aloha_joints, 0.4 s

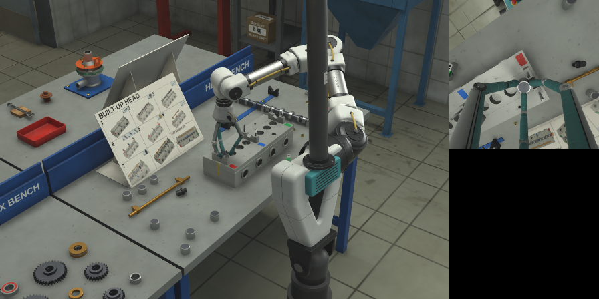R joints 126 45 -117 119 106 -76 32, 537 -177 111, 0 0 -100, 82 58 0, 27, tips 0 -20 199, 17 10 199, -17 10 199. Torso joints 279. Base. Camera -820 1219 1388, 58 -60 -54, -72 -69 -2
[2.197, 0.792, -2.047, 2.083, 1.850, -1.326, 0.552, 0.15, 0.000, -0.020, 0.199, 0.017, 0.010, 0.199, -0.017, 0.010, 0.199, 0.279, 0.000, 0.000, 0.000]

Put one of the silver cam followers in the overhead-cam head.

[2.196, 0.791, -2.048, 2.083, 1.850, -1.326, 0.552, 0.18, 0.000, -0.023, 0.199, 0.020, 0.011, 0.199, -0.020, 0.011, 0.199, 0.279, 0.000, 0.000, 0.000]
